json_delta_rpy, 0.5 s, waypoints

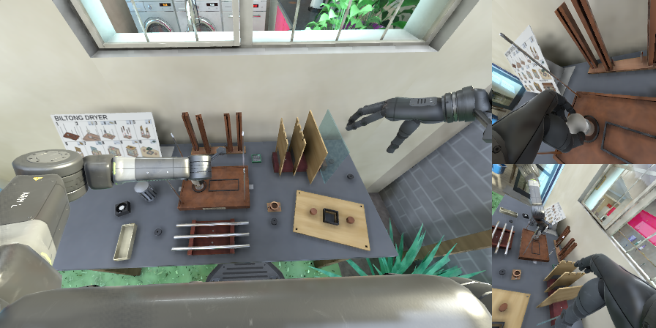R 385 -346 374, 12 17 -98, 56 80 21, 96, tips 15 -12 123, 21 106 124, 4 106 125, -13 107 122, -28 104 102. L 449 187 89, 0 0 -100, -70 -71 0, 22, tips 16 -22 124, 14 -74 126, 6 -45 70, -10 -42 62, -22 -41 56. Base. Head -2 54. Camera 66 -4 712, 59 -2 -81, -3 -100 0

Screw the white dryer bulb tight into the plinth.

{"right": {"position": {"x": 0.1, "y": -0.1, "z": 0.2}, "thumb": {"thumb_x": -0.1, "thumb_y": 0.1, "thumb_z": 0.0}, "ring": {"ring_x": 0.0, "ring_y": -0.1, "ring_z": 0.0}}, "left": {"position": {"x": -0.1, "y": 0.0, "z": 0.1}, "grip": 0.06, "thumb": {"thumb_x": -8.3, "thumb_y": -19.4, "thumb_z": -4.0}, "index": {"index_x": 6.8, "index_y": 19.7, "index_z": -4.9}, "middle": {"middle_x": 0.0, "middle_y": 0.0, "middle_z": 0.1}, "ring": {"ring_x": 0.0, "ring_y": 0.0, "ring_z": 0.2}, "little": {"little_x": 0.6, "little_y": 0.0, "little_z": -0.9}}, "base": {"forward": -0.2, "left": 0.1, "turn_left": 0.0}, "head": {"pan": -0.1, "tilt": 0.0}}
